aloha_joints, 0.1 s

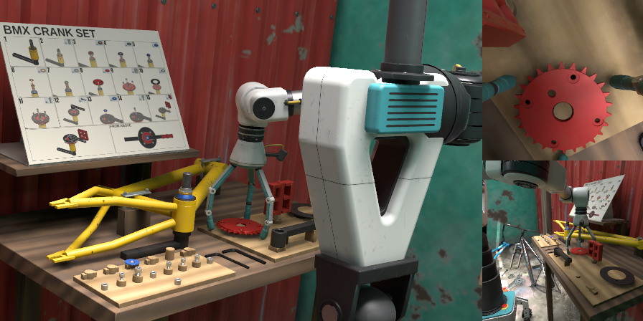R joints 92 49 -100 111 84 -80 -68, 568 -211 22, 0 0 -100, -65 76 0, 123, tips 0 -68 199, 59 34 200, -59 34 200. Torso joints 307. Base. Camera -675 800 531, 76 -61 -22, -60 -79 11
[1.606, 0.858, -1.740, 1.942, 1.470, -1.399, -1.181, 0.71, 0.000, -0.068, 0.199, 0.059, 0.034, 0.200, -0.059, 0.034, 0.200, 0.307, 0.000, 0.000, 0.000]

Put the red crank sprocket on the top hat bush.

[1.606, 0.858, -1.740, 1.942, 1.470, -1.399, -1.181, 0.66, 0.000, -0.062, 0.200, 0.054, 0.030, 0.201, -0.054, 0.031, 0.201, 0.307, 0.000, 0.000, 0.000]
